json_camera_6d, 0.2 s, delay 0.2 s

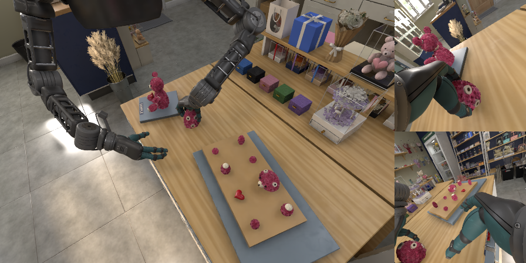R -155 42 769, 67 -10 73, 65 56 -52, 96, tips 15 -12 123, 24 105 124, 6 106 125, -10 40 66. L -25 -73 940, 10 63 77, 72 49 -49, 62, tips 16 -5 125, 21 -81 125, 4 -82 125, -12 -81 122. Base. Camera 729, -9 -62 -78
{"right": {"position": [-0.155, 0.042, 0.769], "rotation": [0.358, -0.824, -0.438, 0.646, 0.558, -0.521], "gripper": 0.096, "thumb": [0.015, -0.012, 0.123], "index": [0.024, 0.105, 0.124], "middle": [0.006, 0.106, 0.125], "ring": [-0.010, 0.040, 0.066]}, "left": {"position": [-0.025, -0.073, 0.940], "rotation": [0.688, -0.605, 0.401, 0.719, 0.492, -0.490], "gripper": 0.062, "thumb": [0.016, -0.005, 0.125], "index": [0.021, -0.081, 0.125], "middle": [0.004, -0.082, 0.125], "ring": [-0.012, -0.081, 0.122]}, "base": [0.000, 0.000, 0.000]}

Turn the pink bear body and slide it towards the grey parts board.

{"right": {"position": [-0.155, 0.042, 0.769], "rotation": [0.358, -0.824, -0.438, 0.646, 0.558, -0.521], "gripper": 0.096, "thumb": [0.015, -0.012, 0.123], "index": [0.024, 0.105, 0.124], "middle": [0.005, 0.106, 0.125], "ring": [-0.010, 0.040, 0.066]}, "left": {"position": [-0.025, -0.073, 0.940], "rotation": [0.688, -0.605, 0.401, 0.719, 0.492, -0.490], "gripper": 0.045, "thumb": [0.016, -0.029, 0.123], "index": [0.021, -0.069, 0.124], "middle": [0.004, -0.076, 0.125], "ring": [-0.012, -0.078, 0.122]}, "base": [0.000, 0.000, 0.000]}
